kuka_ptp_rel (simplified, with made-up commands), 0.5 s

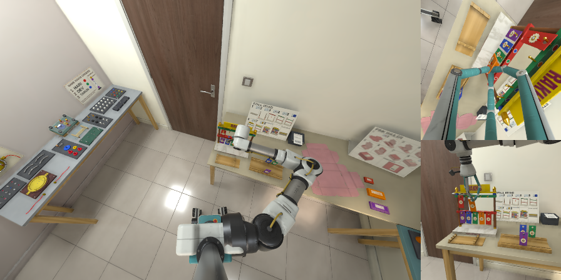R joints 80 53 -87 121 63 -87 85, 590 -231 261, 31 -9 -95, 91 -27 32, 0, tips 0 -8 199, 5 3 200, -5 3 199. Torso joints 464. Base. Camera 47 -12 1195, 53 -1 -85, -3 -100 0

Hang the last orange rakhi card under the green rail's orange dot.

PTP_REL {A1 1.49, A2 -7.49, A3 -0.14, A4 -9.31, A5 -0.66, A6 0.60, A7 -2.43}
GRIP(0.0)
SET_torso({t1 1.3})
